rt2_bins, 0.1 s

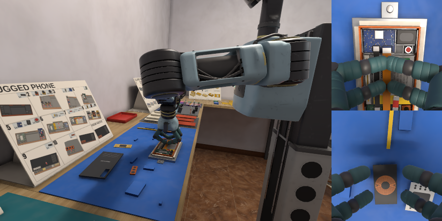R 426 -235 39, 26 3 -97, 11 -99 0, 35, tips 19 -26 110, 19 25 110, -19 26 110, -19 -26 110. L 371 -27 23, -1 -26 -97, -100 2 1, 0, tips 19 4 107, 19 -5 108, -19 -8 109, -19 9 110. Base. Camera 238 708 326, 20 -96 -21, -97 -21 6

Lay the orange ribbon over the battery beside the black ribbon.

0 128 128 128 128 128 128 175 128 128 128 128 128 128 128 128 128 128 128 128 128 128 128 128 128 128 255 128 128 128 128 128 128 128 128 128 128 128 128 128 128 128
